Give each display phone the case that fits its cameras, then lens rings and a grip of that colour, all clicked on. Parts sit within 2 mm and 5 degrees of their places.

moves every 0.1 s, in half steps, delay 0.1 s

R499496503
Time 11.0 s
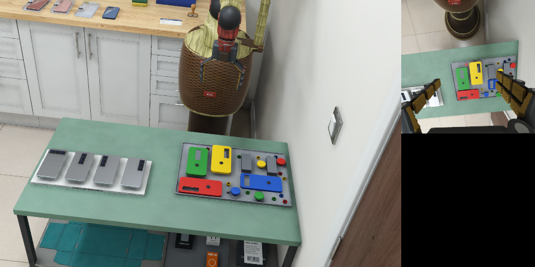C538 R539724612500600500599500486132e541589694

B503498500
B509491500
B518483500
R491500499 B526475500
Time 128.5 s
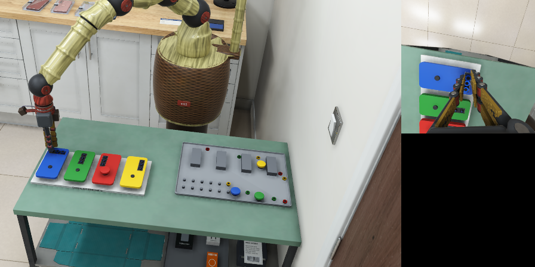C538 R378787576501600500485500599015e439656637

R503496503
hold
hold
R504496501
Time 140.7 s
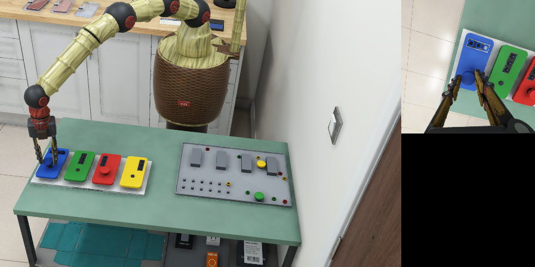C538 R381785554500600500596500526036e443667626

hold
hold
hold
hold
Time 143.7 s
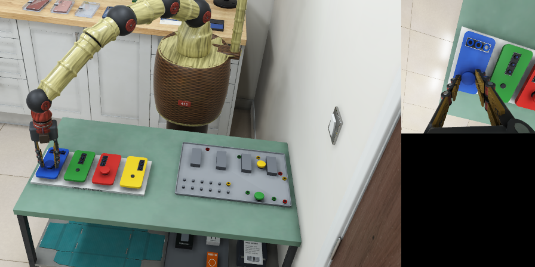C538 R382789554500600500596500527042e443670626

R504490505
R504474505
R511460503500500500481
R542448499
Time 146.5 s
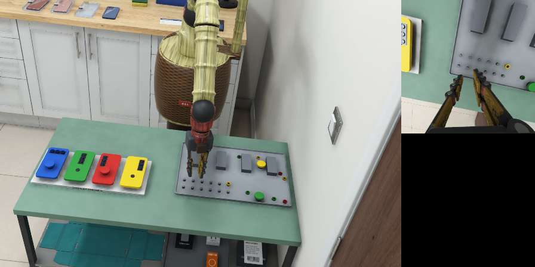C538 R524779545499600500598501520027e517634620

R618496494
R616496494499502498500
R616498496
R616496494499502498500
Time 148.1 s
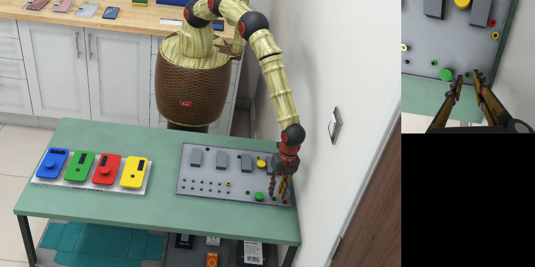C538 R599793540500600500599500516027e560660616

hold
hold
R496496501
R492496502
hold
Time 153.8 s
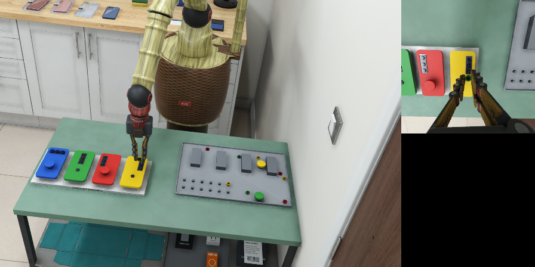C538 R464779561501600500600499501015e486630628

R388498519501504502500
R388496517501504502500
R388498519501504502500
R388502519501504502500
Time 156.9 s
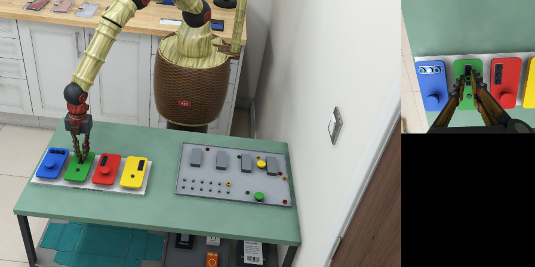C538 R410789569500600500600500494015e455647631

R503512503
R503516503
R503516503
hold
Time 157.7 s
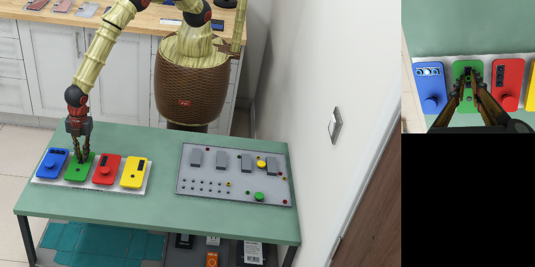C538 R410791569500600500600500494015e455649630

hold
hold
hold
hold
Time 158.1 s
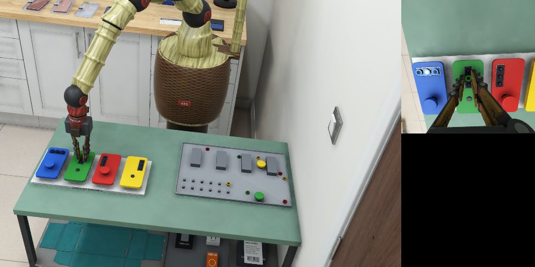C538 R410791569500600500600500494021e455648630

R503500501
R504484501
R509466501498500501506
R535444497498496501500
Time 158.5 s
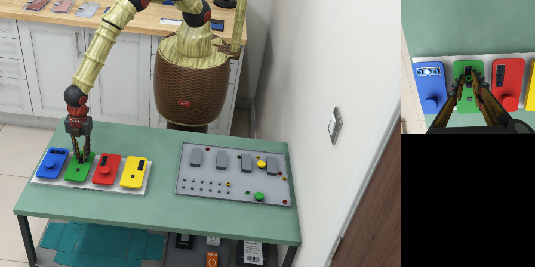C538 R410790569500600500600500494022e455648630

R568434495500492500500
R597450488500488500500
R613474485500486500500
R617494485502484499500
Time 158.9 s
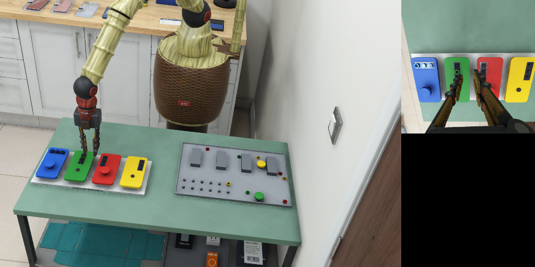C538 R422780567500600499600500499028e463637632

R617496483502484499500
R617496485499486498500
R620496487499486498500
R618496487499484498500
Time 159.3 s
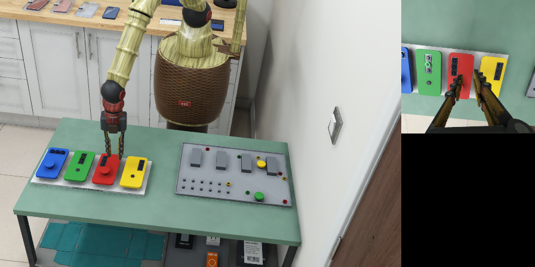C538 R446779564500600500600500510028e476632629

R619496485500484500500
R617498485500486500500
R617498485499486498500
R617496485499486498500
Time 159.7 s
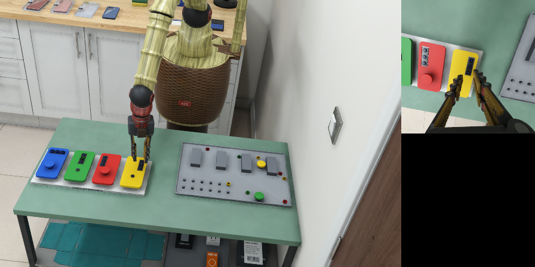C538 R470779560499600500598501521028e490630627

R617496485499484498500
R617496485499484498500
R615496486501484497500
R615496486499486498500
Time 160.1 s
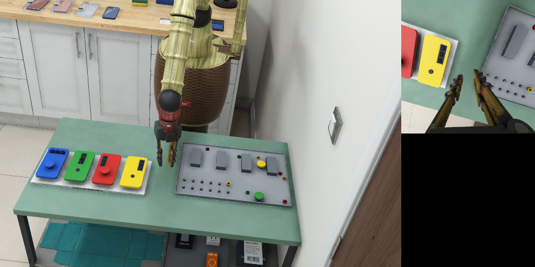C538 R498779557499600500595501533028e506629625

R615498484499486498500
R613498487499484498500
R613496487499484498500
R615496486499486498500
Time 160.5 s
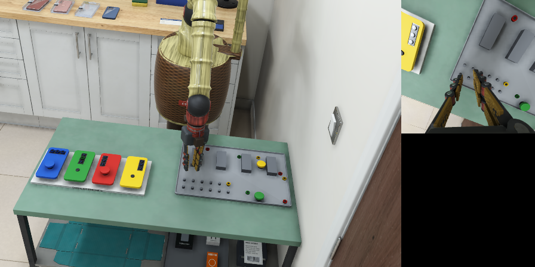C538 R519779553499600500591501541028e516631623

R615496486499486498500
R615496484499484498500
R613498485499484498500
R613504487499486498500
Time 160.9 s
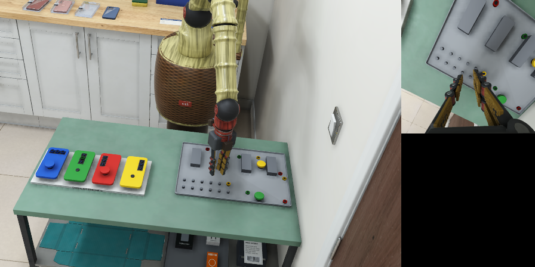C538 R544779550499600500586501551028e530634622

R611512487499486498500
R599526489499486498500
R583542490499488498500
R551542494
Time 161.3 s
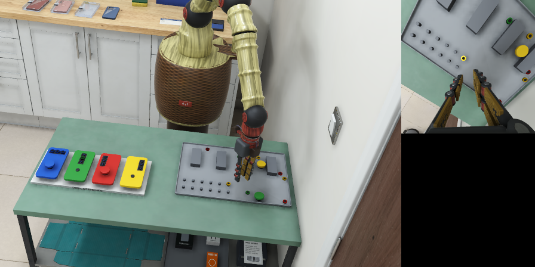C538 R567783547499600500580501560028e542641620

R520532498
R501516502
hold
R497496503499500498500
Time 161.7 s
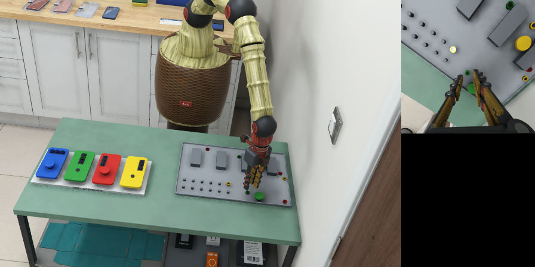C538 R574790546499600500578501562028e547648617

R499496503
hold
hold
hold
R497494503
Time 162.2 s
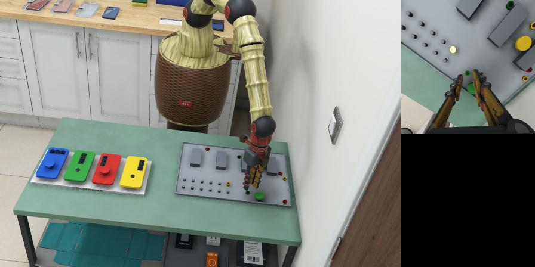C538 R574790546500600500578500562028e547648617

R495494504
hold
hold
hold
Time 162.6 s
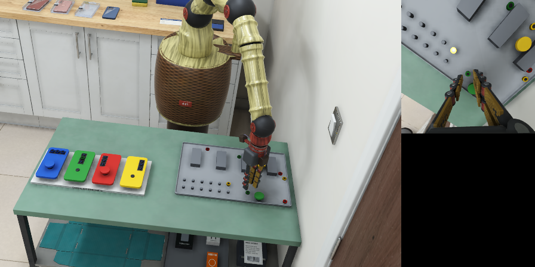C538 R574790546500600500578500562028e546647617

R499518503
R499538503
R497544503
R498528501
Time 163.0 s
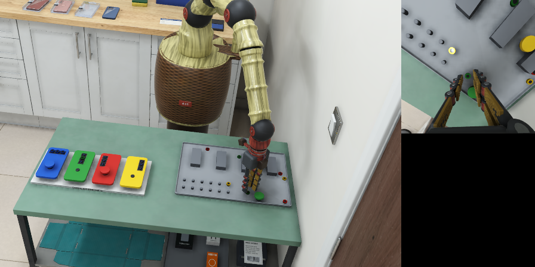C538 R574797546500600500578500562028e547652615

R497512503
hold
R499496503
hold
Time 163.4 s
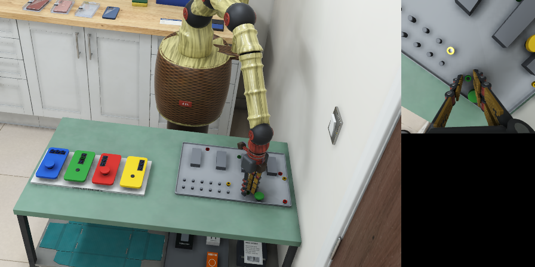C538 R574799546500600500578500562028e547653615

R500496500500500500472
hold
R499498503
hold
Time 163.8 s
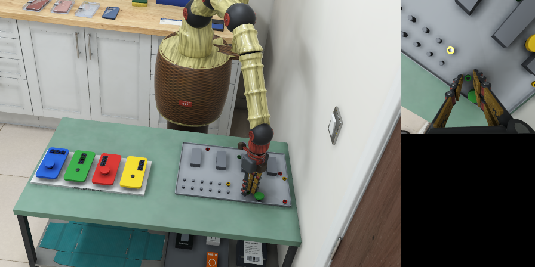C538 R574799546500600500578500562025e547654615

hold
hold
hold
hold
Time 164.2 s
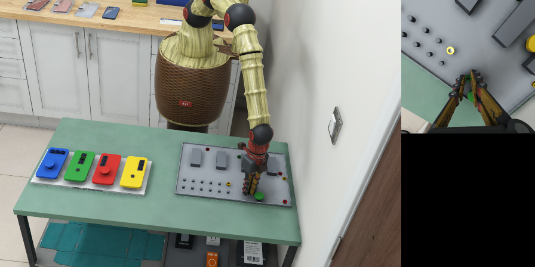C538 R574799546500600500578500562015e547654615

hold
hold
R499478503
R494458502
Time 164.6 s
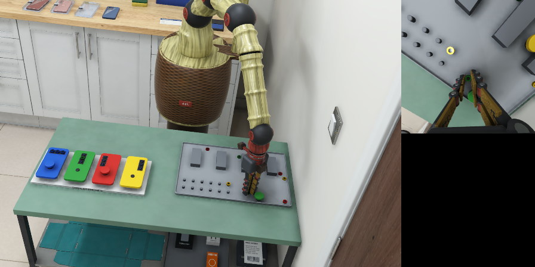C538 R574798546500600500578500562015e547653615

R480428504
R458418512500502500500
R425430514500504500500
R395460521502506499500
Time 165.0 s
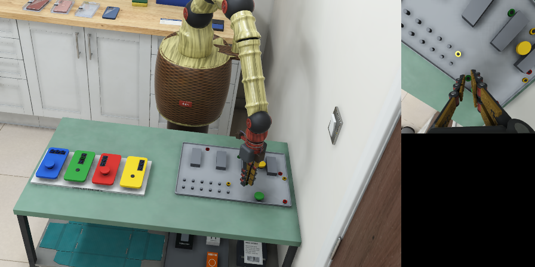C538 R568785547500600499579500561015e544644619

R383486523502506499500
R381494522501508502500
R383498521501508502500
R383498521501506502500
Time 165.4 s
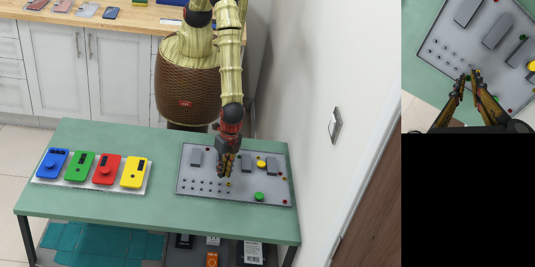C538 R544782551501600500582500557015e531635621

R381496524501506502500
R381496524501506502500
R381496524501506502500
R383496521501508502500
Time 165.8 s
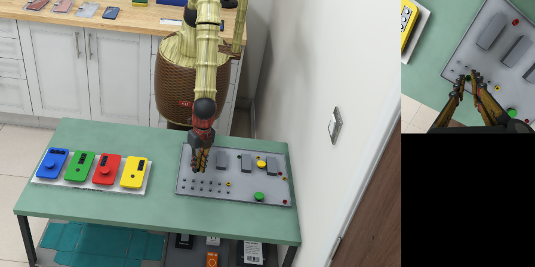C538 R517782556501600500585499553015e514631623

R383496521499508503500
R383498521499506503500
R381496524500506500500
R381498524500506500500
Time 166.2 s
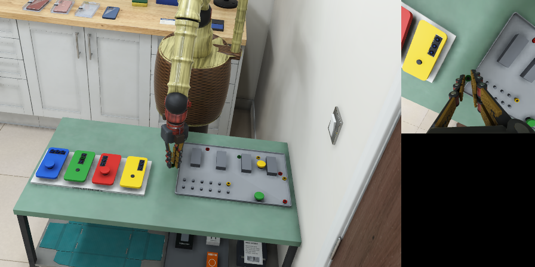C538 R496782559500600500587500549015e504630625

R381498524501508502500
R383498523501508502500
R383496523501506502500
R383496521501506502500
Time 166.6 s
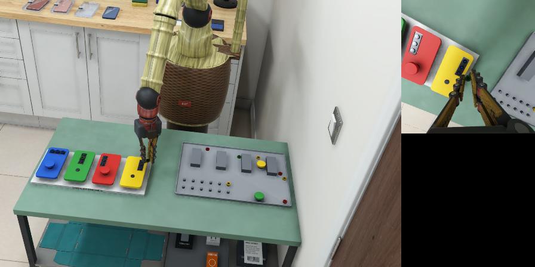C538 R471782564501600500589499545015e491630627

R383496521501506502500
R383496521499506503500
R383498523499508503500
R385496520501508502500
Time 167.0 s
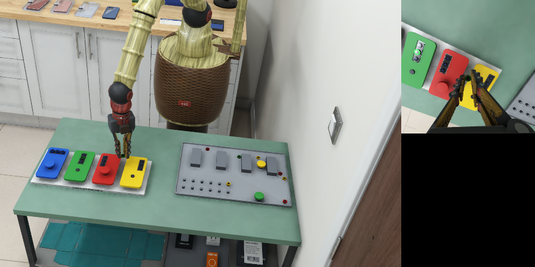C538 R447782568501600500591499541015e477632630

R385498520501506502500
R387500520501506502500
R393506520499506503500
R403512519501506502500
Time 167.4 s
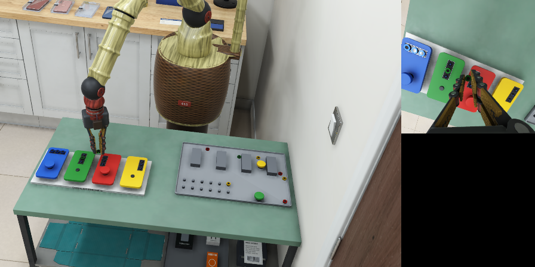C538 R420783573501600500593499536015e461638634

R433516515
R465516507499502503500
R490510503499502503500
hold
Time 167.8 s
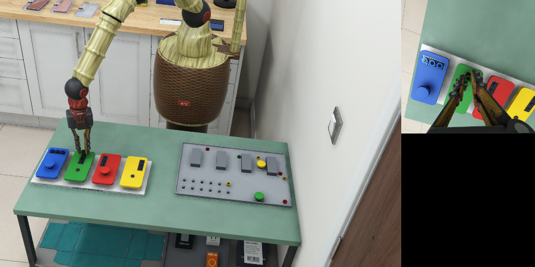C538 R410787575501600500594499534015e455643634

hold
hold
hold
hold
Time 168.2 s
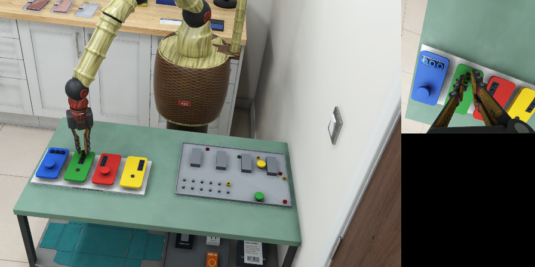C538 R410787575500600500594500533015e455643634

hold
R505496503
hold
R504496501
hold
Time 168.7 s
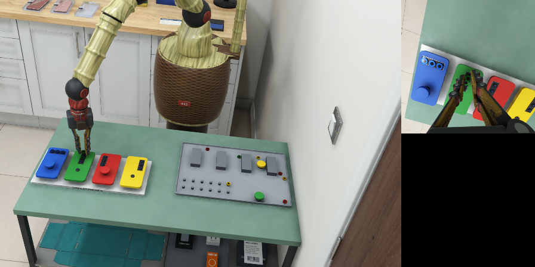C538 R410787575500600500594500533015e455643634

hold
R503506501500506500500
R503514501500510500500
R503514501500508500500
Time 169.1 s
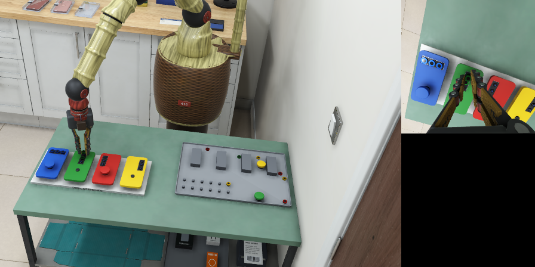C538 R410788574500600500595500532015e455643634

R501506502
R503502501
R502504499
R503510503
